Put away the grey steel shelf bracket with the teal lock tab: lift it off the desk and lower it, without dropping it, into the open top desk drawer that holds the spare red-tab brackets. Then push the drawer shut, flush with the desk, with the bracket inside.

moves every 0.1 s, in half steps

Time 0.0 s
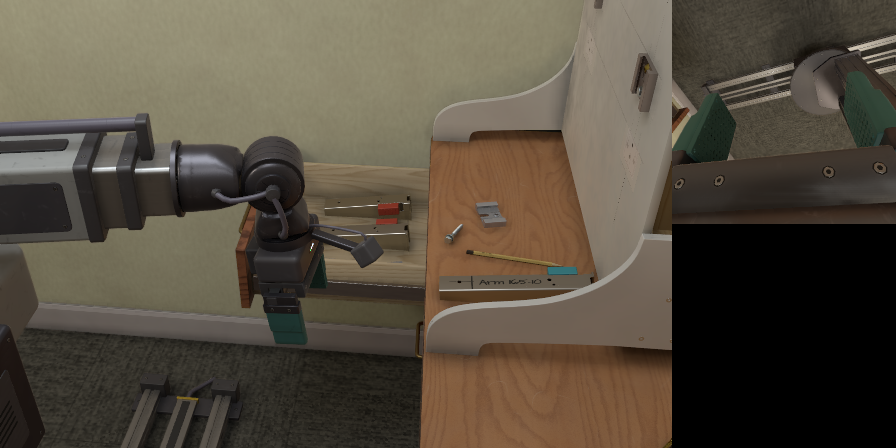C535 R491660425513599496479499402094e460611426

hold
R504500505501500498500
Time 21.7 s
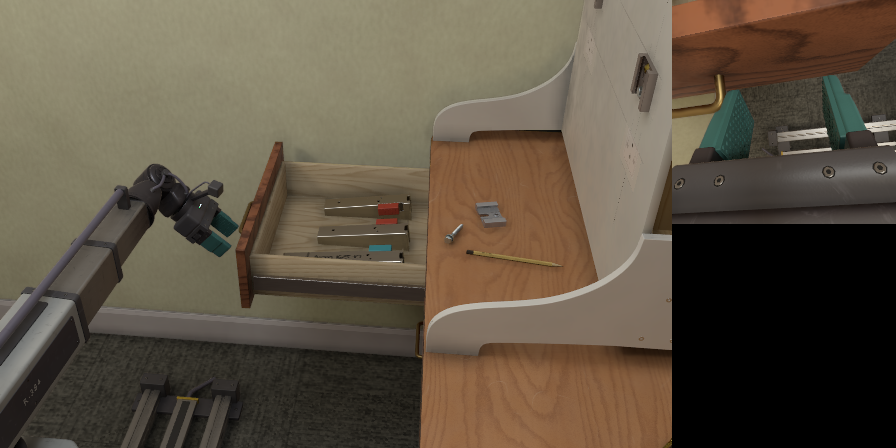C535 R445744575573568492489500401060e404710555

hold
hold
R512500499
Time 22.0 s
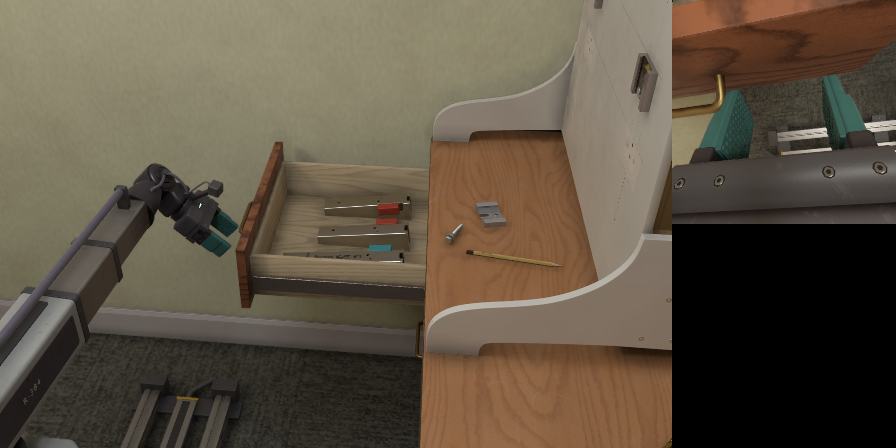C535 R445743575573568492489500401060e404710555

R524500497
R534500496
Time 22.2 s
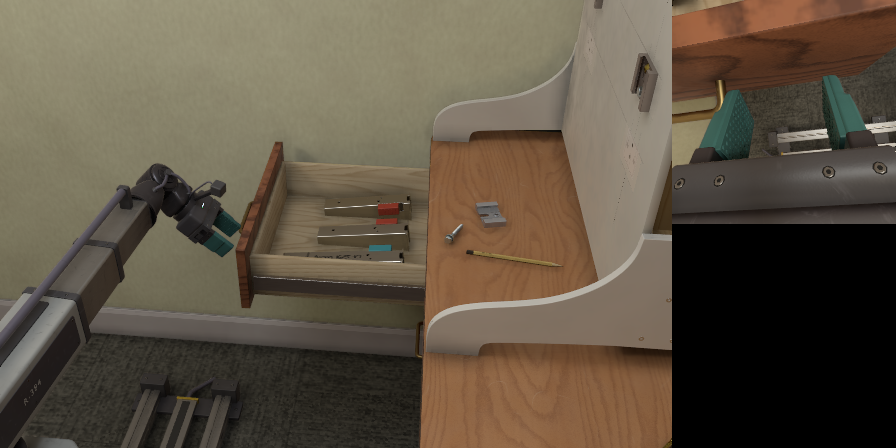C535 R447744575573568492489500401060e406710555

R540500494
R546500495
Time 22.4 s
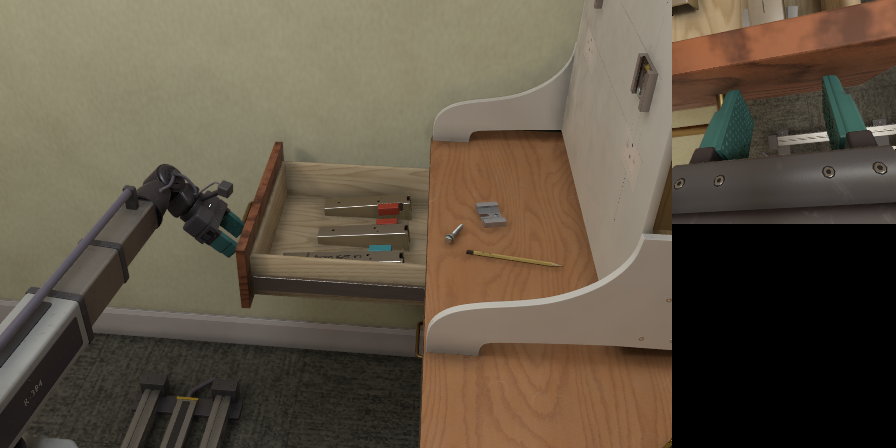C535 R451744575573568492489500401060e409710554

R553500494
R568500491
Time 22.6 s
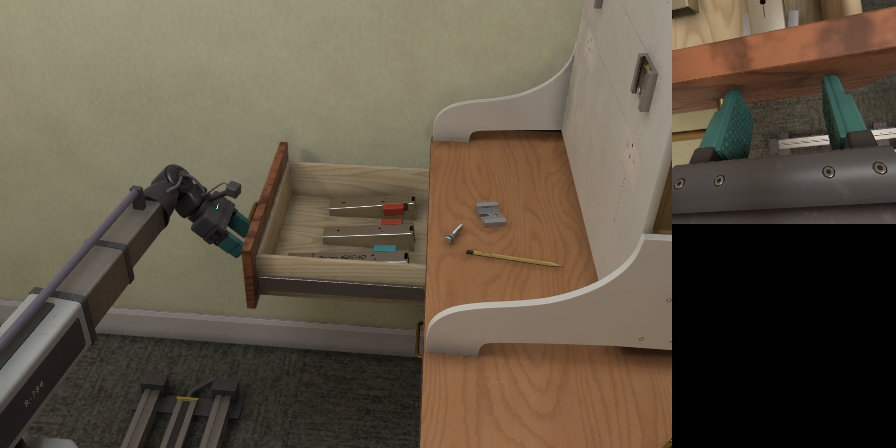C535 R455744574572568492488500401060e413710554

R580500491
R594500489
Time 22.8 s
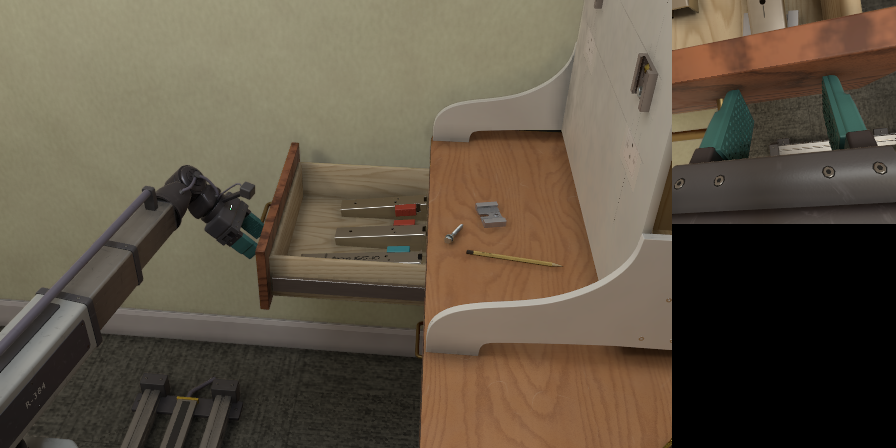C535 R463744573572568492488500401060e420710553

R604500488
R611500487
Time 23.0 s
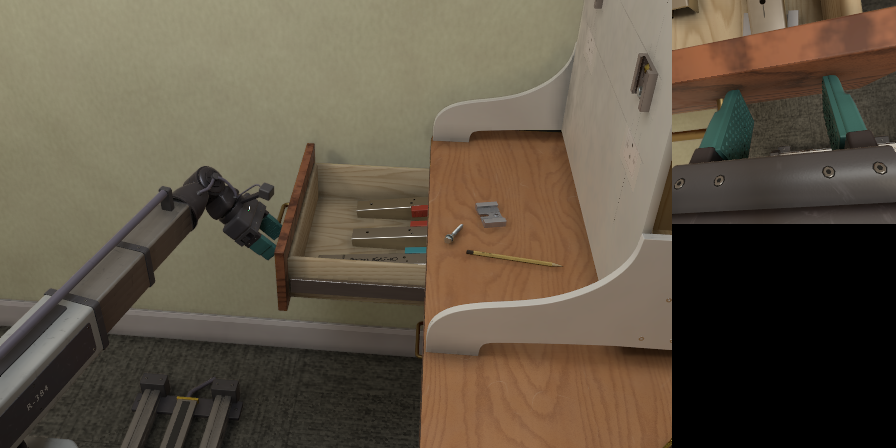C535 R473744572572568492488500401060e428710553

R614500486
R617500486
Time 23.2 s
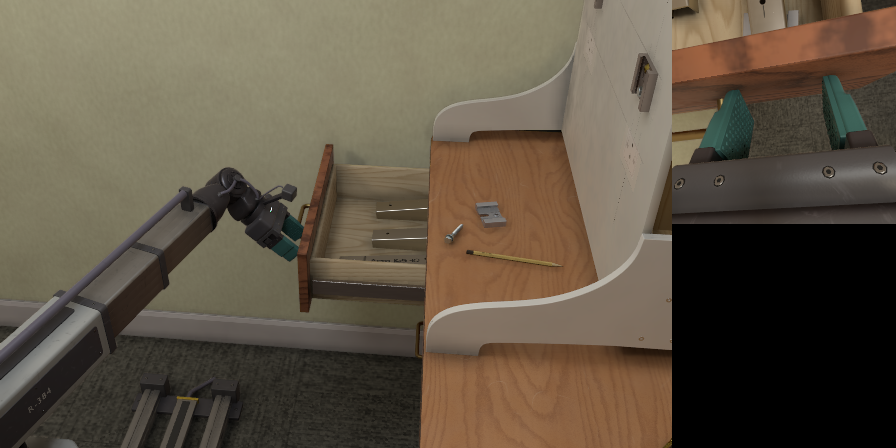C535 R484744571572568492488500401060e438710552

R617500486
R614500486
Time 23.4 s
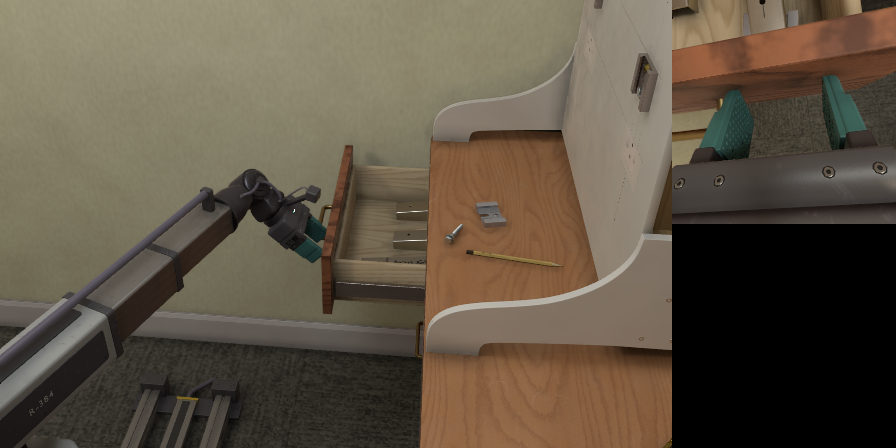C535 R496744569572568492488500401060e448710551

R614500486
R614500486
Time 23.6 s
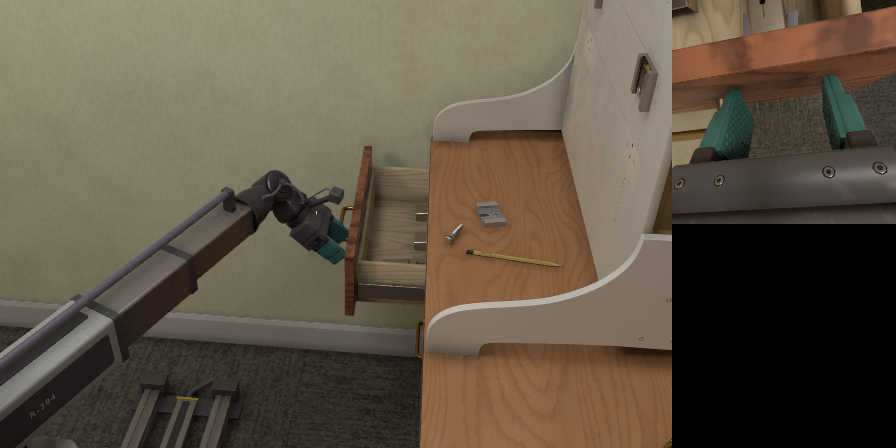C535 R507744568572568492489500401060e458710551

R617500486
R614500486
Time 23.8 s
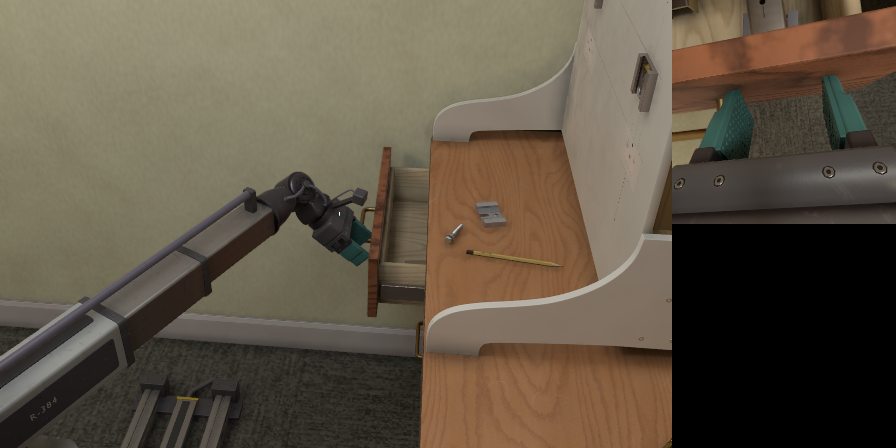C535 R516744567572568492489500401060e469710550

R610500486
R600500488
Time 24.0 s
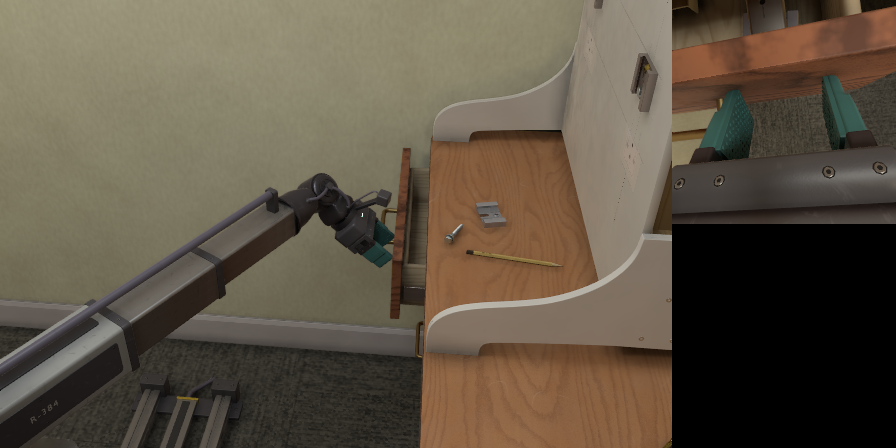C535 R530744565572568492488500401060e479710550

R587500490
R573500491
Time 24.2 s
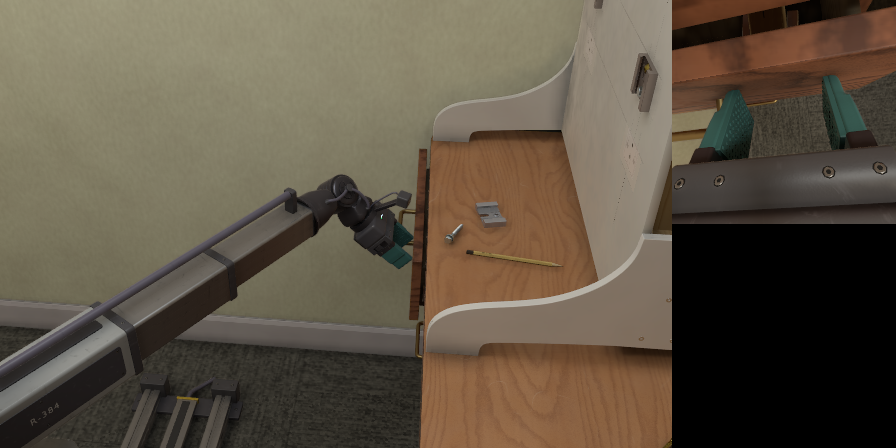C535 R539744564572568492488500401060e487710549

R560500494
R548500494
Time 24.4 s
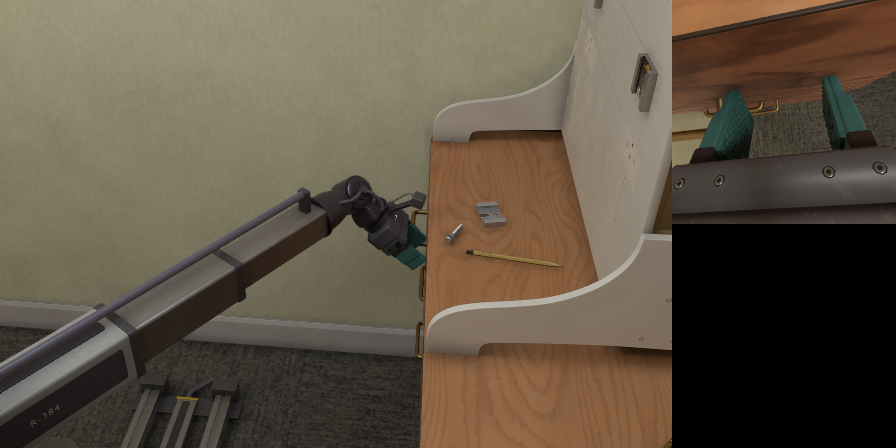C535 R545744563572568492488500401060e493710549

R539500496
R530500496
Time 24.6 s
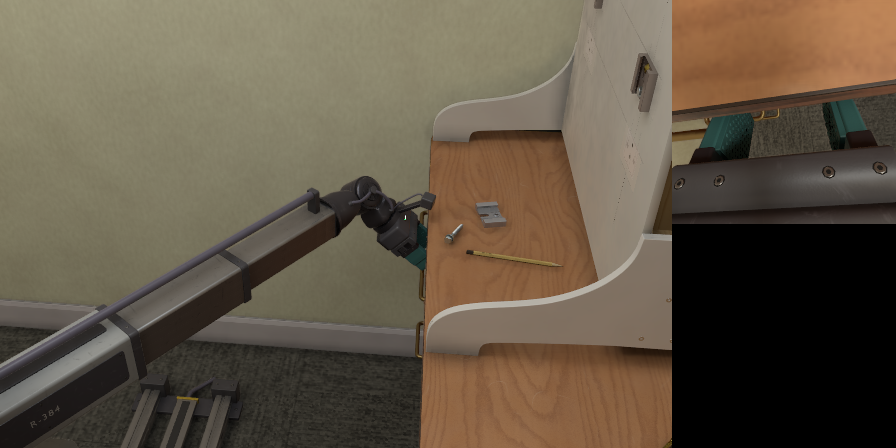C535 R549744563572568492488500401060e497710549

R524500497
R517500498
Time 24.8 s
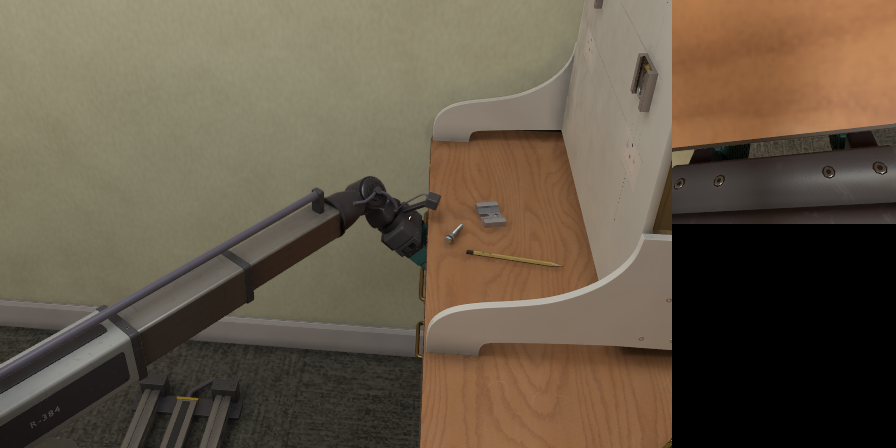C535 R551744563572569492488500401060e498710549

hold
hold
R495500502498500499534
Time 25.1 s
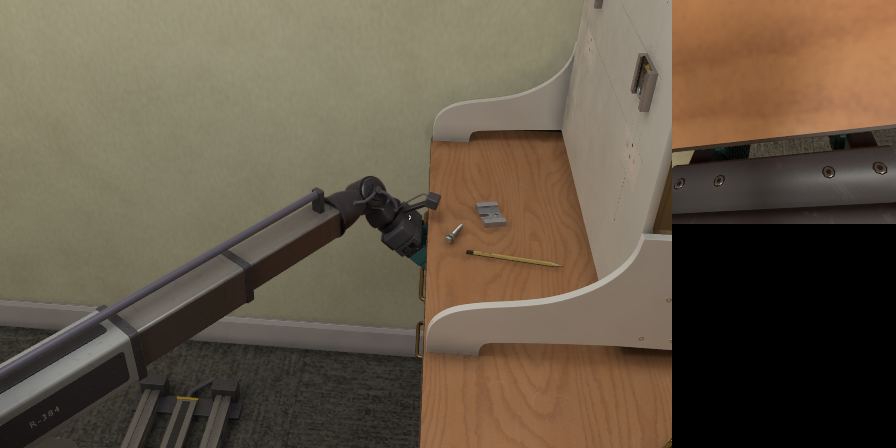C535 R551744563572569492488500401060e498710549

R473500504
R439498508500500500500
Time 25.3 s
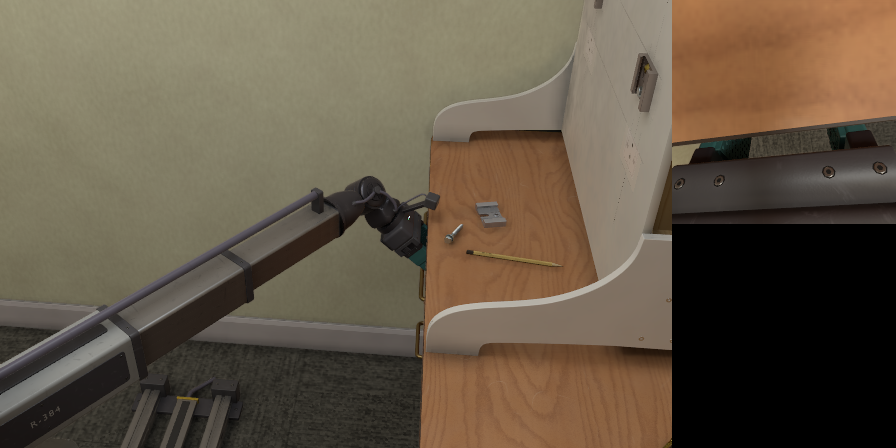C535 R549744563572568491488500401060e497710549

R415498511
R408500512
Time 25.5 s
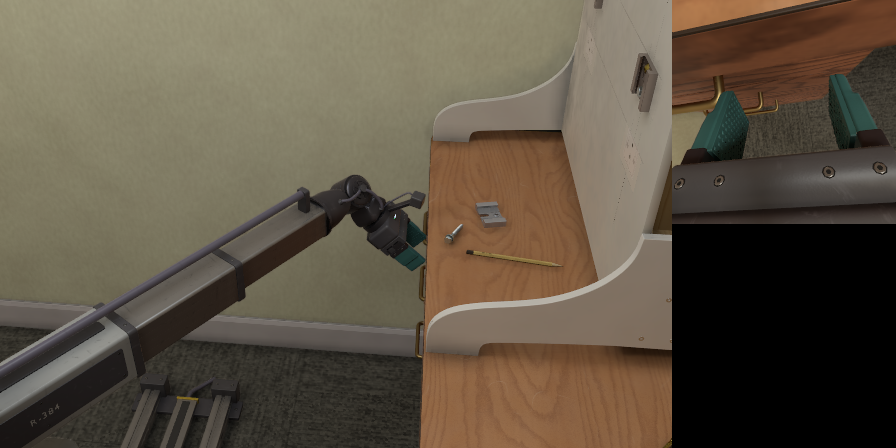C535 R541743564572568491488500401074e489710549

R411502509
R427502509
